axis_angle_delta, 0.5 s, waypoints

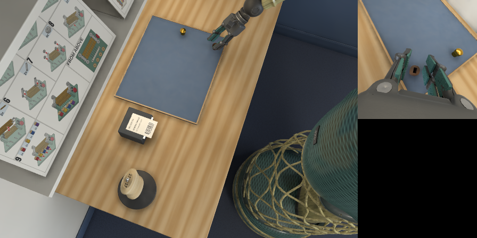R 617 -435 63, 51 49 -70, 70 -72 1, 39. Base. Camera 527 401 1369, 10 -31 -95, -95 -30 0

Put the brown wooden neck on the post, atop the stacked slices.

position: 0.0 -0.1 -1.9; rotation: -0.33 -0.02 0.94 0.6
base: 0.0 0.0 -0.1
